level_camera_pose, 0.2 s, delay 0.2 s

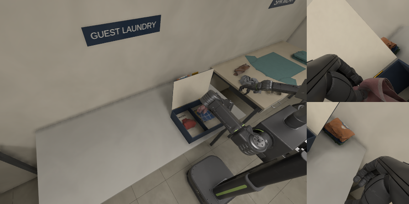R 834 865 856, -2 100 4, -47 -5 88, 34, tips 13 16 105, 18 62 106, 4 62 105, -10 63 102, -23 65 92. L 537 925 787, -17 93 32, 44 37 -82, 0, tips 12 -30 104, 18 -44 106, 4 -41 106, -10 -39 103, -23 -39 92. Base. Camera 1116, 4 77 64, 100 -5 0
R709716464498600504453495588034t500500500i500500500m500500500r500500500l500500500 L634731447483593532544537418000t500500500i500500500m500500500r500500500l500500500 B500500500

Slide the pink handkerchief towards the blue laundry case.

Rt500499500i501500499l500499500 L633730448481591536543541419000t502488496i499507497m500503498
